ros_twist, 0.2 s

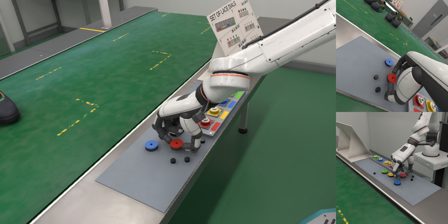R 612 350 6, 3 0 -100, 99 10 3, 19, tips 24 38 154, 24 95 156, 9 62 101, -14 57 89, -30 56 81. Camera 183 839 551, 57 -61 -55, -76 -65 -6

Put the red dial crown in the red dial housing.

twist: {linear: {x: -0.003, y: -0.083, z: 0.117}, angular: {x: -0.01, y: 0.00, z: 0.06}}
gripper: {position: 0.018}
thumb: {thumb_x: 0.000, thumb_y: 0.000, thumb_z: 0.000}
index: {index_x: 0.000, index_y: 0.000, index_z: 0.000}
middle: {middle_x: 0.000, middle_y: 0.000, middle_z: 0.000}
ring: {ring_x: 0.000, ring_y: 0.000, ring_z: 0.000}
little: {little_x: 0.000, little_y: 0.000, little_z: 0.000}
